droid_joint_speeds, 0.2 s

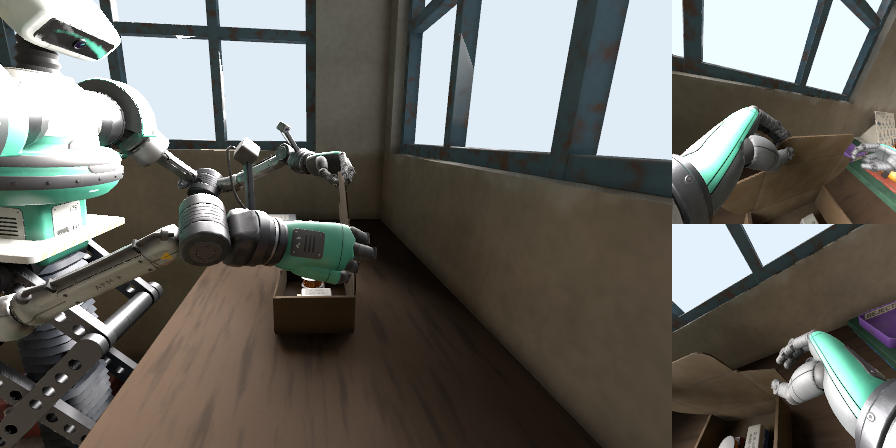R joints 19 30 1 102 61 -48 43, 597 -216 195, 33 83 -44, 94 -35 5, 26, tips 15 27 124, 24 67 125, 6 68 125, -10 40 66, -22 39 60. L joints 40 34 -27 99 72 -36 31, 605 59 263, 17 -86 -48, -94 1 -35, 0, tips 17 -40 124, 24 -55 126, 7 -51 124, -10 -40 64, -21 -39 58. Torso joints 271. Base. Camera 555 -697 360, 6 97 -25, 100 -5 2

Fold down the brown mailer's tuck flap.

[-0.01, 0.00, 0.00, 0.01, 0.00, 0.00, 0.00, 0.73, 0.000, 0.000, 0.000, 0.000, 0.000, 0.000, 0.000, 0.000, 0.000, 0.000, 0.000, 0.000, 0.000, 0.000, 0.000, -0.50, -0.04, 0.11, 0.12, 0.89, 0.86, -1.87, 1.00, 0.002, -0.019, -0.013, -0.005, 0.019, -0.010, -0.003, 0.009, -0.005, 0.000, 0.000, -0.008, 0.001, 0.000, -0.006, 0.000, 0.000, 0.000, 0.00]
